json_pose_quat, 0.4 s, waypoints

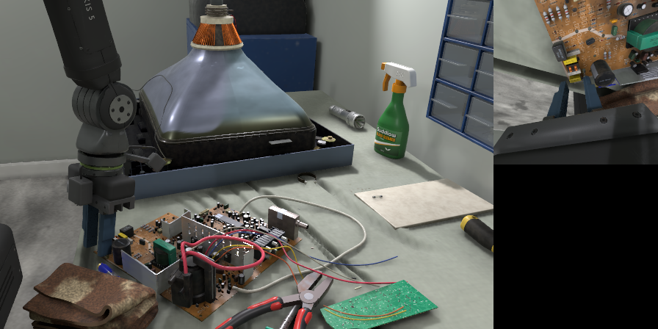R 180 -192 24, -13 15 -98, -78 -63 1, 28. Camera -445 -295 430, 89 -20 -41, -21 -98 2
{"arm": {"position": [0.180, -0.192, 0.024], "rotation": [0.039, -0.898, 0.428, 0.093], "gripper": 0.028}}

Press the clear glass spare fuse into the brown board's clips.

{"arm": {"position": [0.185, -0.195, 0.063], "rotation": [0.043, -0.895, 0.435, 0.093], "gripper": 0.037}}
